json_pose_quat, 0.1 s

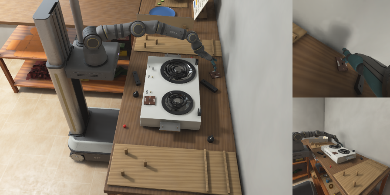R 731 38 32, 4 -2 -100, 90 -44 5, 0, tips 48 86 63, 19 97 101, 4 101 103. Base. Camera 472 -1242 1140, -6 67 -74, 100 8 0
{"arm": {"position": [0.731, 0.038, 0.032], "rotation": [0.019, 0.849, 0.528, 0.014], "gripper": 0.000, "thumb": [0.048, 0.086, 0.063], "index": [0.019, 0.097, 0.101], "middle": [0.004, 0.101, 0.103]}, "base": [0.000, 0.000, 0.000]}

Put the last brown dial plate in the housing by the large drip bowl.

{"arm": {"position": [0.729, 0.038, 0.025], "index": [0.019, 0.099, 0.099]}}
